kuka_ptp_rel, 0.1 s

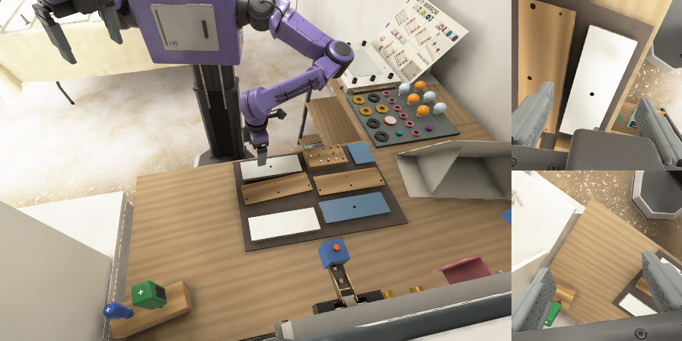R joints 157 -7 29 60 121 127 104, 493 -74 541, -1 -18 -98, -85 51 -8, 94. L joints 50 63 120 119 34 114 125, 430 248 140, 0 0 -100, -93 -36 0, 91. Torso joints 836. Base. Camera 953 288 799, -56 -5 -83, -6 100 -2

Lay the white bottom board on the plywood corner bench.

R: PTP_REL {A1 0.05, A2 0.04, A3 0.01, A4 0.08, A5 0.03, A6 -0.05, A7 0.04}
L: PTP_REL {A1 -1.27, A2 -0.52, A3 -0.32, A4 -0.72, A5 -0.66, A6 -1.42, A7 -0.40}
